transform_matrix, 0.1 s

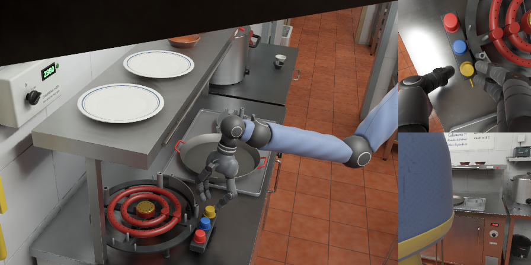R 976 -403 125, 22 4 -97, 32 -95 3, 38, tips 0 -31 177, 15 29 178, -15 30 178. Base. Camera 1685 512 1070, -49 -71 -51, -84 54 5
matrix: 0.921 0.318 0.225 0.976 0.316 -0.948 0.044 -0.403 0.227 0.030 -0.973 0.125; gripper: 0.038; thumb: 0.000 -0.031 0.177; index: 0.015 0.029 0.178; middle: -0.015 0.030 0.178
base: 0.000 0.000 0.000

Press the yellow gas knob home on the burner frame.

matrix: 0.968 0.070 0.241 0.975 0.069 -0.998 0.010 -0.410 0.241 0.007 -0.971 0.102; middle: -0.015 0.031 0.178
